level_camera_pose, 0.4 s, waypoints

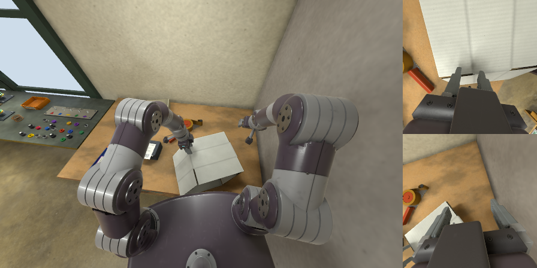R 256 555 469, 13 84 53, 97 0 -24, 94. L -68 680 405, 21 98 0, -1 0 -100, 40. Base. Camera 862, 0 80 60, 100 0 0
R564639367513584553597500476094 L483670351521598500499500400040 B500500500

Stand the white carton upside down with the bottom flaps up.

R559638370495573569589471536094 B500500499
